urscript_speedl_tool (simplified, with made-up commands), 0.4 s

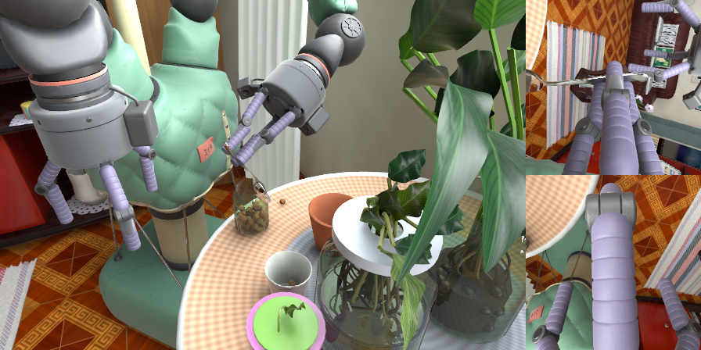R -174 259 309, 0 100 0, -43 0 -90, 102. L -40 233 404, -63 42 -65, 1 -83 -55, 14. Camera 451, -2 55 83, 100 3 0

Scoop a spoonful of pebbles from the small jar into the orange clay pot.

right: speedl(in_tool([0.000, 0.000, 0.000, 0.00, 0.00, 0.00]), a=5)
right: rq_move(0)
left: speedl(in_tool([-0.102, -0.105, -0.032, 0.23, -0.22, 0.00]), a=5)
left: rq_move(255)
